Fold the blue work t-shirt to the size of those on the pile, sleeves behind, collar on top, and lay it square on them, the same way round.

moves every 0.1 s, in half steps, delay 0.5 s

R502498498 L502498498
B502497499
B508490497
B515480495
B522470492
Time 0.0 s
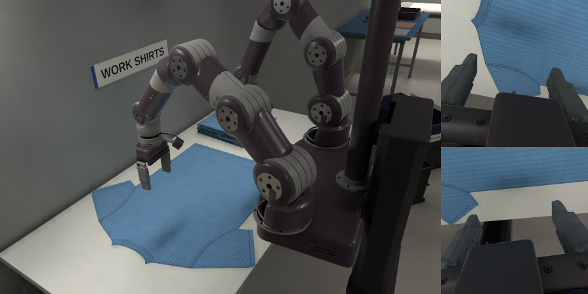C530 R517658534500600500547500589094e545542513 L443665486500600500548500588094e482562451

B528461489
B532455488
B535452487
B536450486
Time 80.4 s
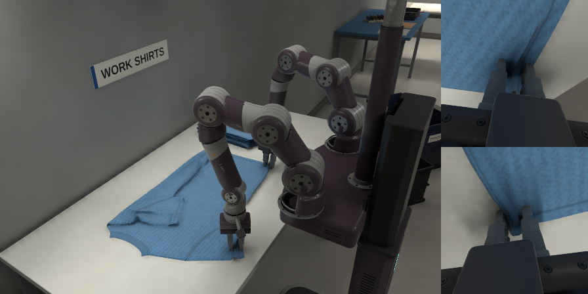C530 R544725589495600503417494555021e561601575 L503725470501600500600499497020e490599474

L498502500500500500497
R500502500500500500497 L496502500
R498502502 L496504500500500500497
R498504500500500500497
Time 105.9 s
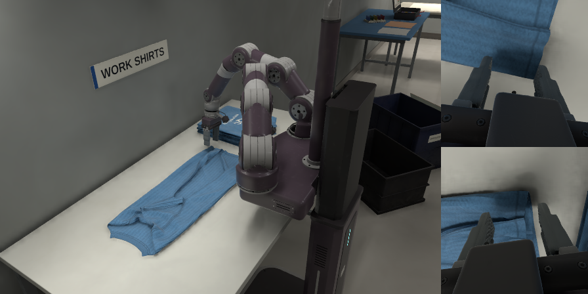C530 R481715629494599491555511583061e521606606 L526717598495600492555510583058e526609555

R502498498500504500500 L498498492500504500500 B497491511
R502498500500504500500 L498498492500506500500 B496490511
R502498500500506500500 L498498492500506500500 B496490512
R504498500500506500500 L498498492500506500500 B496489514
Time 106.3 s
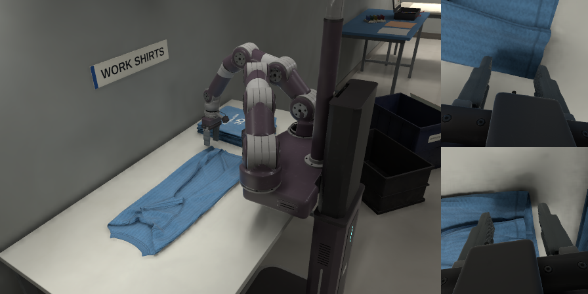C530 R481715629494599491556511582061e521606607 L525717597495600492555510583058e527608555

R502496500500506500500 L496498490500506500500 B496489514
R502498500500506500500 L496500490500506500500 B495488515
R504498498502506500500 L496500490500506500500 B495487516
R504498498502506500500 L496498490500506502500 B495487516
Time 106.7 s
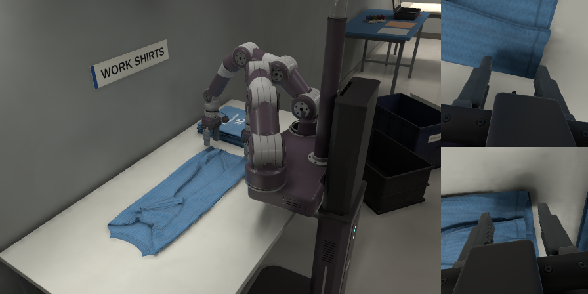C530 R481715629494599491555511583061e522606608 L526717597495600492555509583058e529607556

R504498500500506500500 L496498490500506502500 B495487516
R504498500500506500500 L496498488500506500500 B495486517
R504498500500508500500 L496498488500508500500 B495486518
R504498500500508500500 L496498490500508500500 B494486518
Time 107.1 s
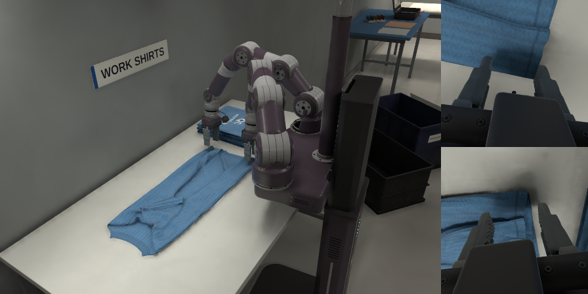C530 R481715629494599491556511582061e523605610 L525717597495600492555509583058e531607557

R504496500500508500500 L496498488500508500500 B494485519
R504496500500508500500 L496498488500506500500 B494484519
R504498502500508500500 L496498490500506500500 B494484519
R504498502500506500500 L496498488500508500500 B494485519
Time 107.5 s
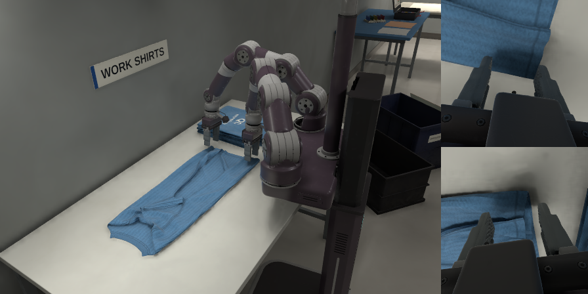C530 R481715629494599491555511583061e524605612 L525717597495600492555510583058e534606559

R504498500500508502500 L496498488500508500500 B495485520
R504498498500508500500 L494498488500508500500 B495484520
R504498500500508500500 L494498488500508500500 B494484519
R506498502500508500500 L496498488500508500500 B494484519
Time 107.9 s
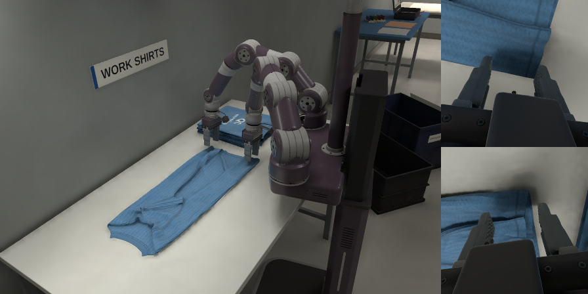C530 R481715629494599491556511582061e524605614 L526717597495600492555510583058e537605561

R506498500500508500500 L498498488500508500500 B494484520
R504498498502508500500 L496498488500508500500 B494484520
R504498500502508500500 L496500488500508500500 B494485519
R504498500500506500500 L496500488500506500500 B494485519
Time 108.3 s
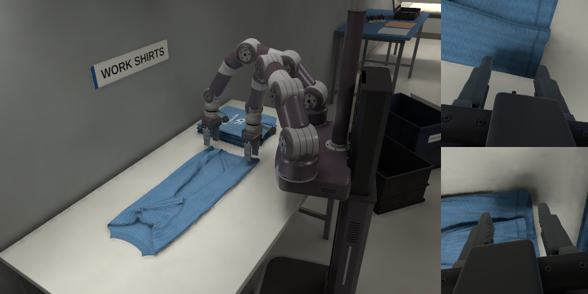C530 R481715629494599491556511582061e525604616 L525717597495600492555510583058e539604563

R504498500500506500500 L496498488500506500500 B494485519
R504498500500508500500 L496498490500508502500 B495485518
R504498500500508500500 L496498490500508502500 B495485518
R504498500500508500500 L496498490500508500500 B494486518
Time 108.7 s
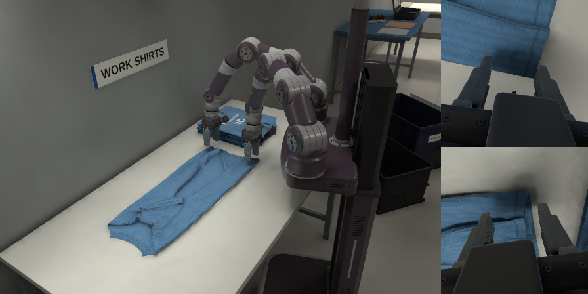C530 R481715629493599491556511582061e525604619 L526717597495600492555510583058e542603565

R506496500500506500500 L496498490500506500500 B494486517
R506496500500506500500 L498498488502506500500 B495486516
R504498500500506500500 L498498490500506500500 B496487516
R502500500500506500500 L496498490500506500500 B496488516
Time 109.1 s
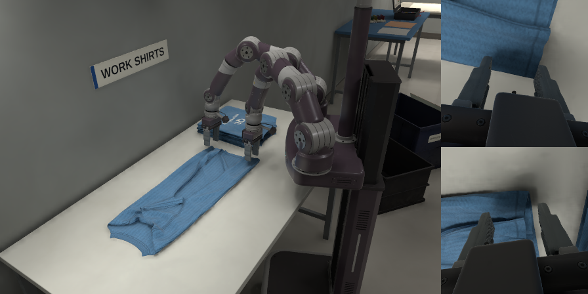C530 R481715629494599491556511582061e526603621 L526717597495600492555510583058e544602567

R502498500500506500500 L496498490500506500500 B495488515
R504496500502506500500 L498498490500506500500 B495489514
R506496500502506500500 L500498492500506500500 B496489513
R504498500500506500500 L498498492500504500500 B496490513
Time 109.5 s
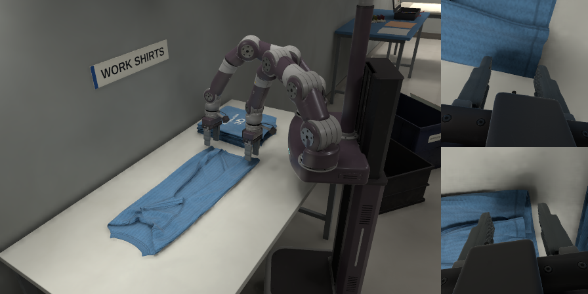C530 R482715629494599491556511582061e526603623 L526717597495600492555510583058e546601569

R502500500 L496500494500504500500 B496490512
R504498500500504500500 L498500494500504500500 B497491511
R504498500500504500500 L500498492500504500500 B497492510
R502498498500504500500 L500498492500504500500 B497493509
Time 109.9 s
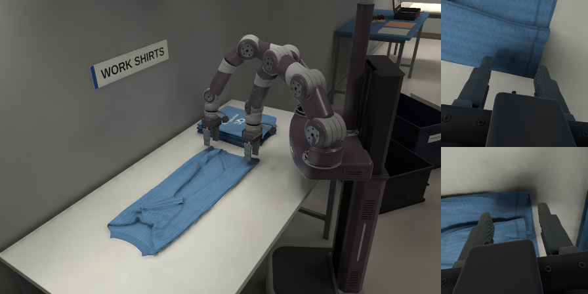C530 R481715629494599491556511582061e526602625 L526717597495600492555510583058e548601571

L500498492500504502500 B498493508
R504496500500502502500 L500498494 B498494507
R504498500500504500500 L500498496500502500500 B498495506
L500498496 B498496506
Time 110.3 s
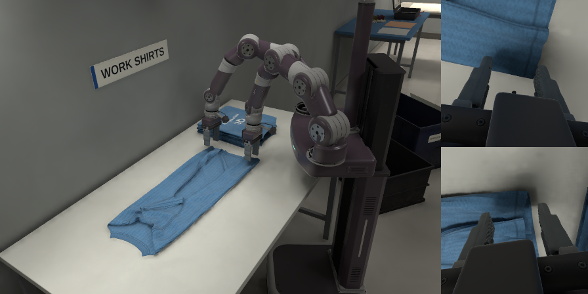C530 R481715629494599491556511582061e526602627 L526717598495600492555510583058e549600572

L500498496500502500500 B499497505
B499497503
R500498500 B499498502
R502498502500502502500
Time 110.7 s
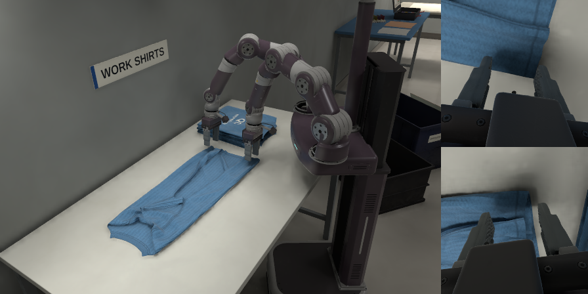C530 R481715629493599491555511582061e526602628 L526717597494599492555510583058e550600573

hold
hold
hold
hold
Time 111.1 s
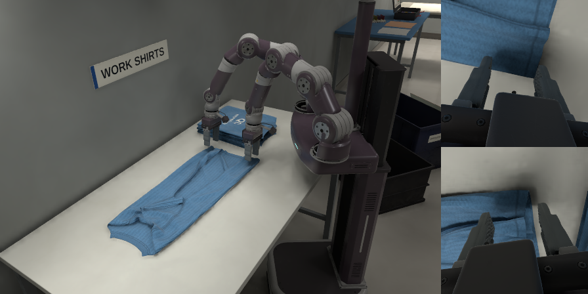C530 R481715629494599491555511583061e526602628 L526717597495600492555510583058e550600574

hold
R500504496 L504504500
R500512494 L506510502
R500518494 L506514506
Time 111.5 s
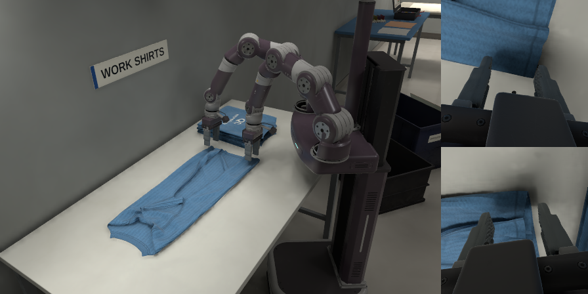C530 R481715629493599491556511582061e526602628 L526717597495599491555510583058e551600574

R498522496502500498500 L506518506
R498522496 L506518504
R500522494502498500500 L506518502
R502520496 L504516502502502500500
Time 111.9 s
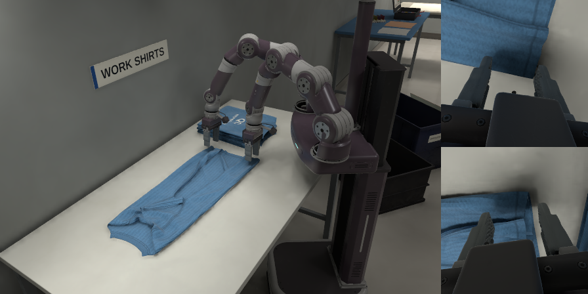C530 R481715629493599491556511582061e525602628 L526717598495599491555510583058e551600574

R502516498 L502512500
R502510498500500500500 L502508498
R500504498 L502504498
R502502498 L502502498
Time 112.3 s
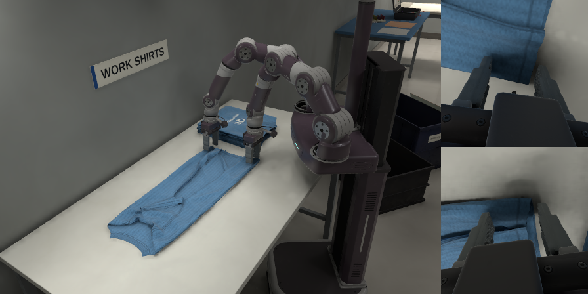C530 R480721628494599492556510582061e523606628 L527722599495599491555510583058e550604577

R502502498 L502504498
hold
hold
L502502498
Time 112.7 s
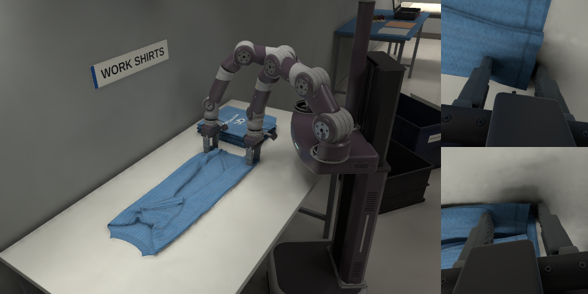C530 R480725628494600492555510583061e522609628 L527724600495600492555509583058e550606578

hold
hold
hold
hold
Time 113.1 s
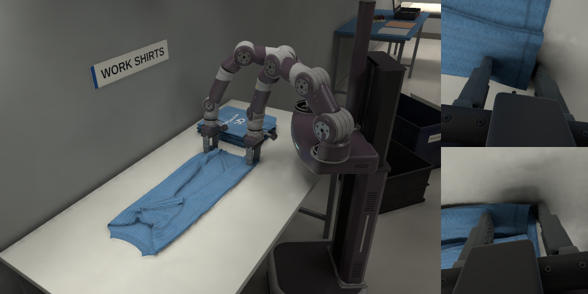C530 R480725628494600492555510583061e521610628 L527725600495600493555509583057e550606578

R502504498500500500497 L502502498498500500497
R502502496 L500502496
R500502496498500500497 L500502494498500502497
R500502494
R500502494498500502497 L500502494498500500497
hold
R500502494498500500497 L498502494498500502497
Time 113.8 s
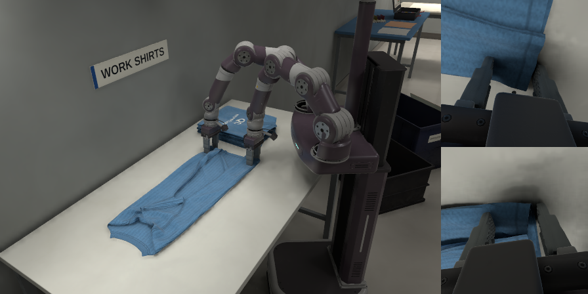C530 R480725628495600492555509583058e521610628 L527725600495600492555510583054e550606578

R498502494 L498502492
R498502494498500500497 L498502494498498500497
R498502494498500502500 L498502492
R498502494498500502497 L498502494498500502497
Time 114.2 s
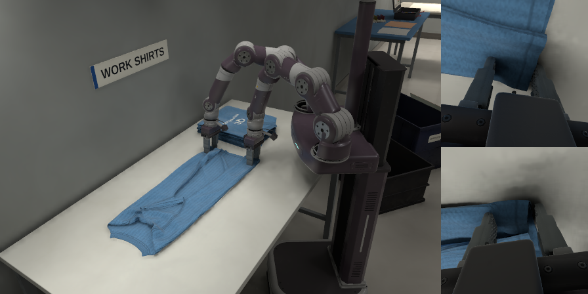C530 R480725627494599491555510583053e521610627 L527725599494599492555510583049e550606578

R498500492 L498502494
R498502494498500500497 L498502494498500502497
R498502494
R498500494498500502497 L498502494498500502497
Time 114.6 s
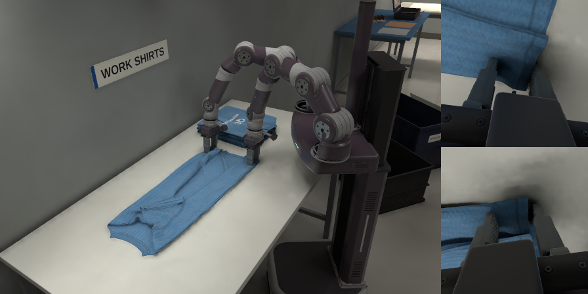C530 R480725627494599491555511583048e521610627 L527725599494599491555511583044e549606578

hold
R498502496498500502497 L498502494498498500497
R498502496
R498502496498500500497 L498502496498500502497
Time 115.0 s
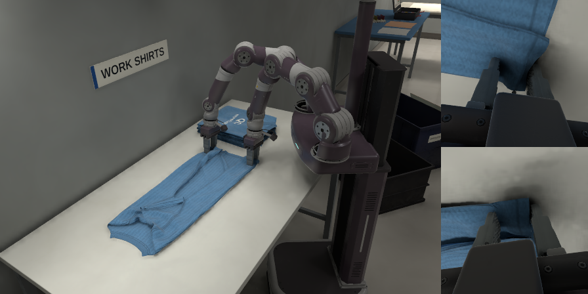C530 R479725626494599491555511583044e521610627 L527725598493599490555512582039e549606577

R498500494 L496502496
R498500494498500502497 L496502496498500502497
R498502494 L496500494
R498502496498500500497 L498500496500500500497
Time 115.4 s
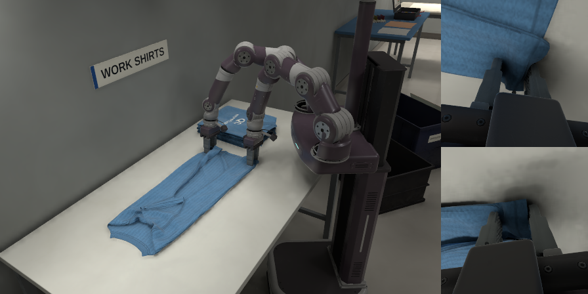C530 R479725626493599490555512582039e521610627 L526725597493599489555513583034e549606577

R498502496 L498502496500500500500
R498500496498500502497 L500502496498500502497
R498500494 L500502496
R498500494498498502497 L498502496500500500497
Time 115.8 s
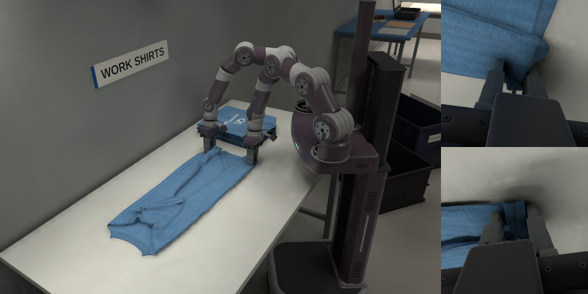C530 R479725625492599489555513582034e521610627 L526725597492599488555514582028e549606577

R498502494 L498502494500500500500
R498502496500500500497 L500502494498500502497
R498500496 L500500496
R498500496498500500497 L500502496500500500497
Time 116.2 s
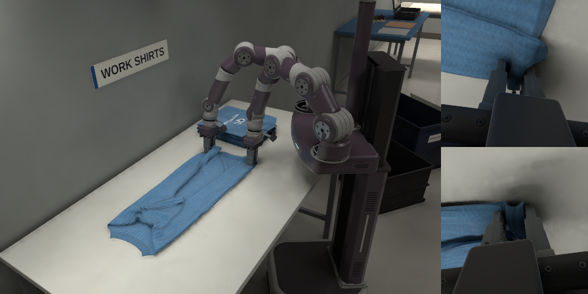C530 R478725625492599488555515582028e521610627 L525725596491599487555515582023e549607577

R498500494498500502500 L500502496
R500500496500500502497 L500502494500500500497
R500502496
R500502496498500500497 L500502496498498502497
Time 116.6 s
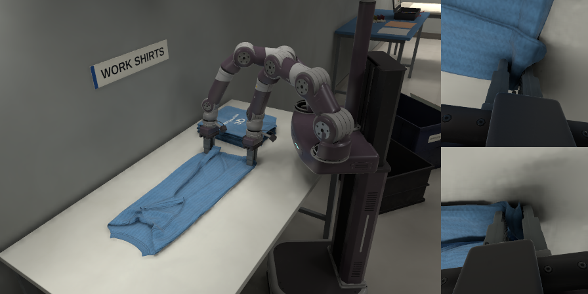C530 R478725624492599488555515582024e521611627 L525725596491599486555516582018e549607577

L500502496
R500500496500500500497 L500502496500500500497
R500502496500500500500 L500502494
R500502496500500500497 L500502496500500500500
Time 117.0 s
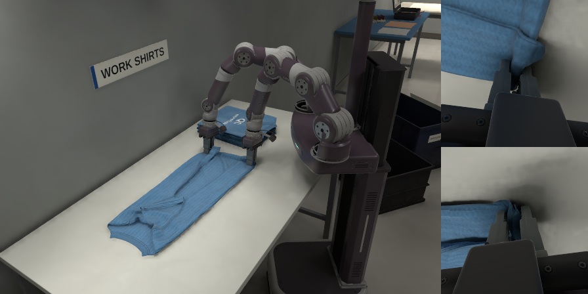C530 R477725623491599487555516582019e521611627 L524724595491599486555516582014e549606577

hold
R502502498500500500497
hold
hold
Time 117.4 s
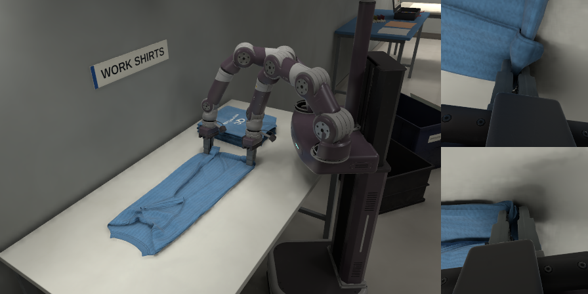C530 R477725623491599486555517582014e521611627 L524724595490598485554518582010e549607577

hold
hold
hold
R502494498 L502496496
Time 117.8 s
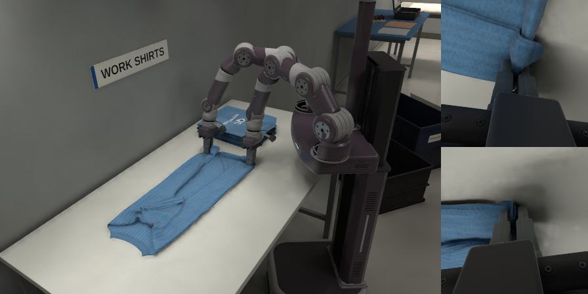C530 R477725623491598485555517582011e521611627 L524724595490598485554518582010e549607577

R502486498502500498500 L502490496502500498500
R502480498504500498497 L502482496504500498497
R502474498506500498500 L500476498504500498500
R502470496506500498500 L500472496504500498500
R500468496504500498500 L500470496506500498500
R498466494504500496500 L498466496506500496500
R498464494506500496500 L498464494504500496500
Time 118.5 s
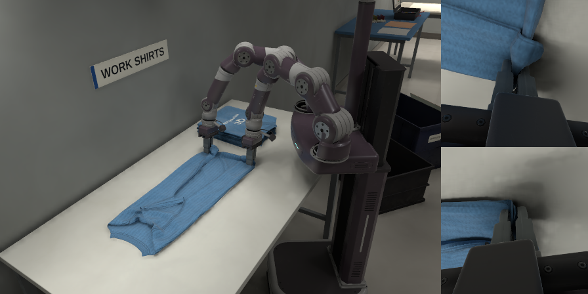C530 R477723622492599486555516582010e521610626 L524723594491599486554517582009e549606577

R498464494506500496500 L496464490504500496500
R498462492506500496500 L496466490506500496500
R496462490506500496500 L496466490506500496500
R496464490506500496500 L494466490506500496500
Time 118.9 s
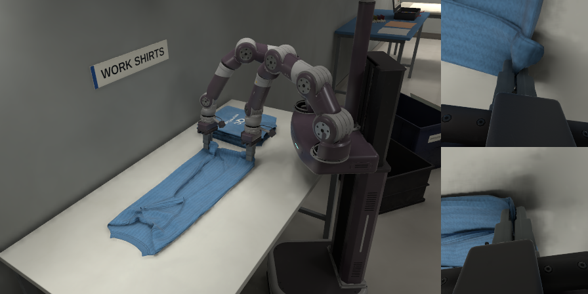C530 R477717622493599490555512583008e523606625 L524717594493599490555512583007e550600573

R496468490506500498500 L494468488
R496470490506500498500 L494470488504500498500
R498470492504500496500 L494472490506500496500
R496474492504500498500 L494476488
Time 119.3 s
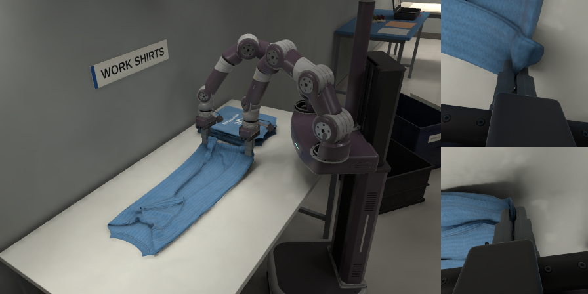C530 R476709621496600494555507583008e525601622 L522709592496600494555507583007e550594568

R496480492504500498500 L494480490502502498500
R498484492 L496484492502500498500
R500490496 L500490496
hold
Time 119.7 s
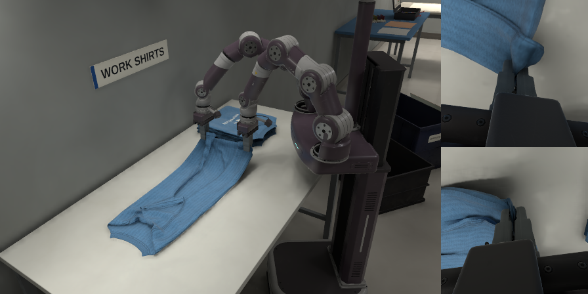C530 R474702619498600498556502583008e526598620 L521702590498600498555503583007e550589563

hold
hold
R502498498
hold
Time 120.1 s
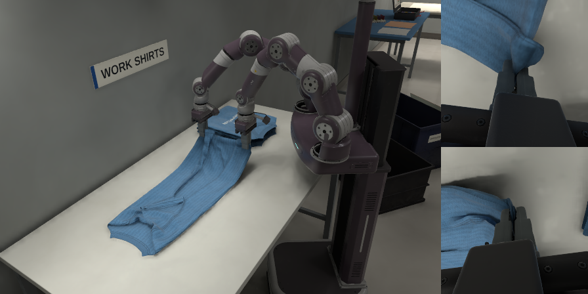C530 R473698617500600500555500583008e527597618 L519698588500600500555500583007e550586560

B502503500
B508512500
B515523500
B522533500
B527541500
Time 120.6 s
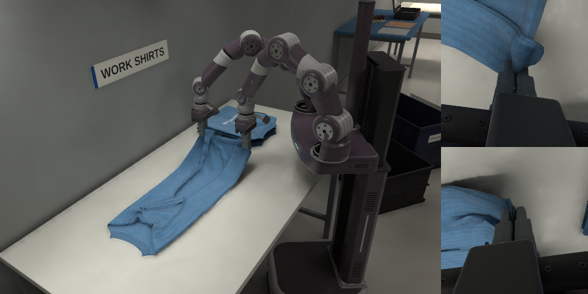C530 R473698618500600500556500583008e527597618 L519698588500600500555500583007e551586559

B530547500
B532550500
B533550500
B532548500
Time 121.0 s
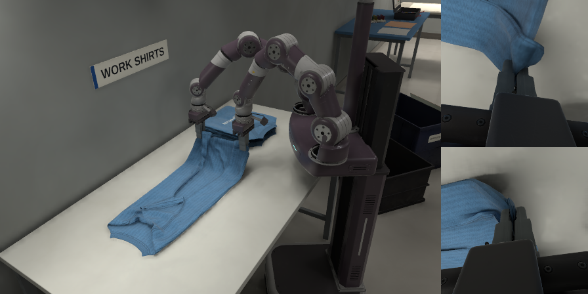C530 R471698613499600500556501583008e523597613 L516698584500600499555501583007e547586554

B528543500
L502498500 B523535500
B517525500
B510515500
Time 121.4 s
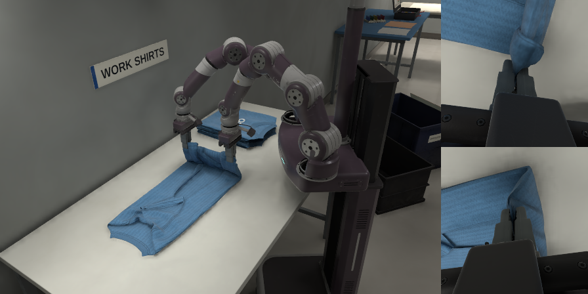C530 R457698592500600500555500583008e510597593 L502698563500600500555500583007e534586534

hold
hold
hold
hold
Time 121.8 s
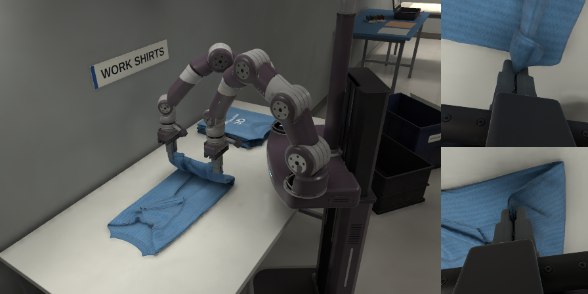C530 R442698571500600501556500583008e497596574 L488698542500600500555500583007e521586515

hold
hold
hold
hold
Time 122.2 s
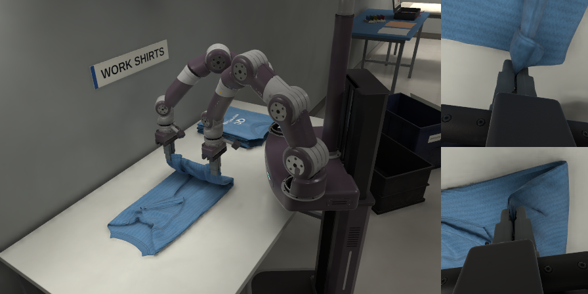C530 R442698570500600500556500583008e495596570 L487698541500600500555500583007e518586512

hold
hold
B503505500
B510516500
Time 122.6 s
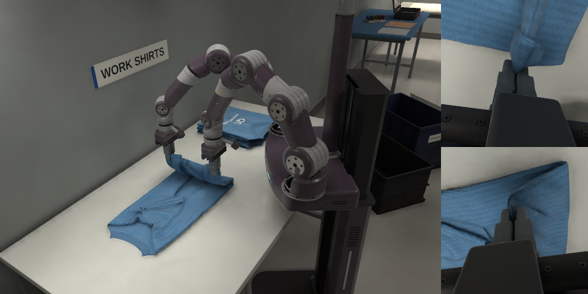C530 R441698570500600500556500583008e495597570 L487698540500600500555500583007e518586512

B518527500
B524537500
B528545500
B531549500
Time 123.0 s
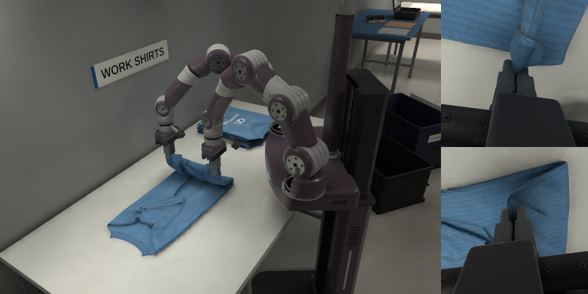C530 R441698570500600500556500583008e495597570 L487698541500600500555500583007e518586512

B532550501
B531548501
B528543500
B523536500
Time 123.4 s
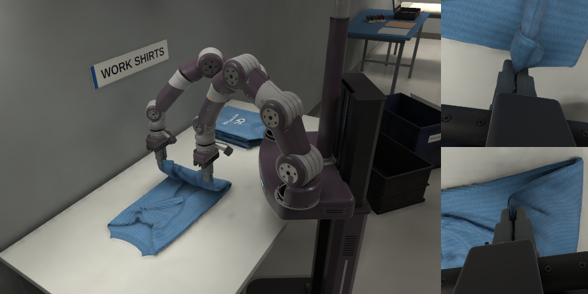C530 R433698556500600500556500583008e487597559 L478698527500600499555500583007e511586500

B517527500
B510515500
hold
hold
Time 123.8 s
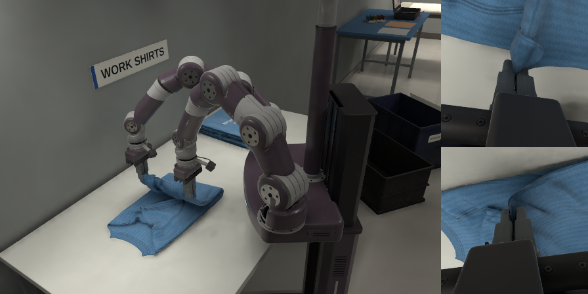C530 R420698537500600500555500583008e473597537 L465698508500600500555500583007e497586479

hold
hold
hold
hold
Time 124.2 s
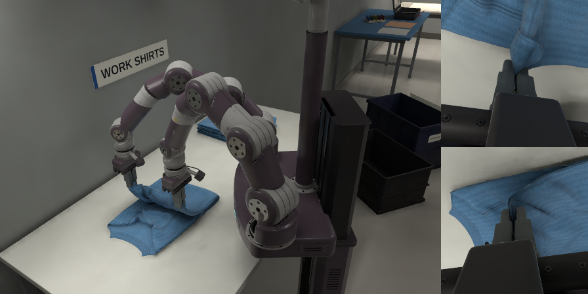C530 R411698524500600501555499583008e465596525 L457698495500600500555500583007e489586467

hold
hold
hold
hold
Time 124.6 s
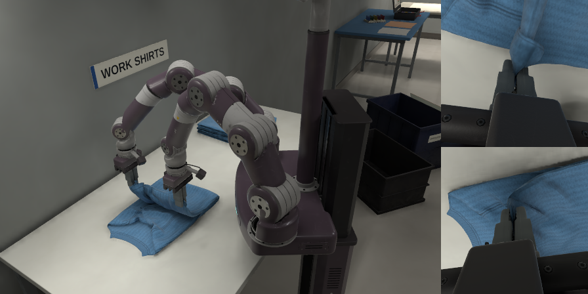C530 R412698525500600500555500583008e465597526 L458698496500600499555500583007e489586467

hold
hold
hold
hold
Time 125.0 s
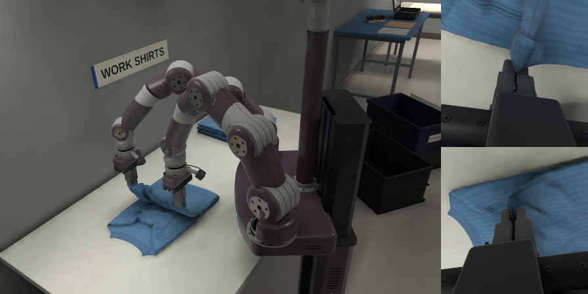C530 R412698525500600500555500583008e465597525 L458698496500600500555500583007e489586467

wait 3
R500502494 L498502494502500500500
R498506490 L496506488504500498500
R494508488 L494510484504500498500
R492510486502500500500 L492512482504500498500
R494514484 L490514482506500496500
R494516484 L488516480506500496500
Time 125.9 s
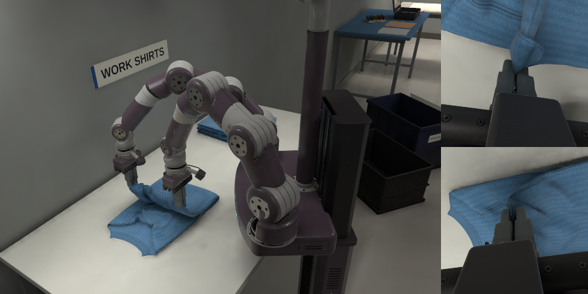C530 R412698525500600500555500583008e465597525 L457698496500600500555500583007e489586467

R492518484502500498500 L488516478506500496500
R490520482 L488518476506500496500
R490522480 L486520476508500496500
R492520482 L488522478508500496500
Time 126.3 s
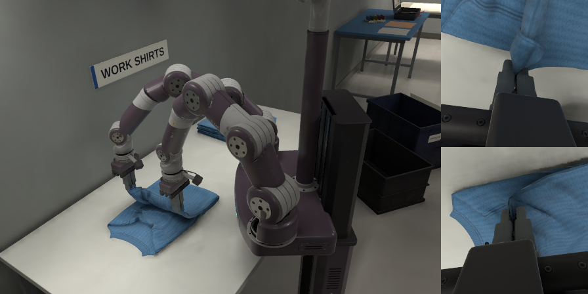C530 R410701522500600501555499583008e463599524 L455701493502600503555496583007e486587465

R492520484502500500500 L488522478508500496500
R492522484 L488522478508500496500
R492522484 L490522480506500496500
R492522484502500500500 L490522482506500496500
